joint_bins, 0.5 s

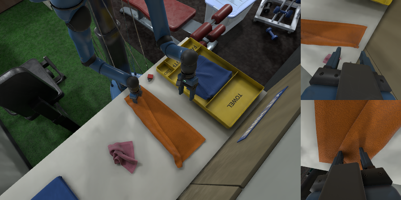R joints -16 -21 112 0 -91 -13, 295 -155 18, 0 0 -100, 48 -88 0, 51. L joints -22 30 101 7 -108 116, 589 -24 305, 31 -26 -92, 95 4 31, 61. Torso joints 762. Base. Camera 783 -437 1206, -31 26 -91, 70 71 -4

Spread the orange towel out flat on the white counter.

133 129 127 129 127 123 111 128 128 128 128 128 128 165 128 128 128 128
